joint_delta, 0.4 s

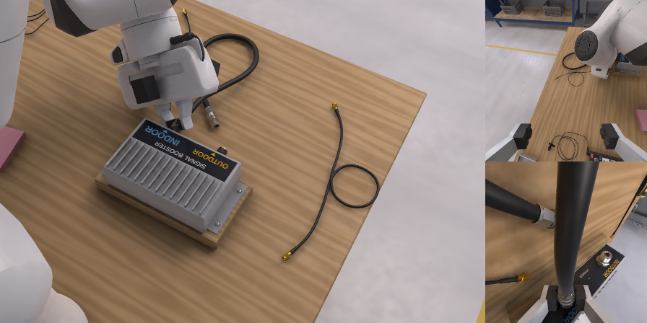R joints -5 29 25 132 -40 71 56, 429 -304 848, -39 -62 -68, 8 -76 64, 19. L joints 34 -4 1 139 88 21 64, 513 51 1084, 33 -67 -66, -93 -36 -9, 80. Camera 31 -690 1553, 47 31 -83, 58 -82 2

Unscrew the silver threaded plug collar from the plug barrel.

R341450568568611337274481
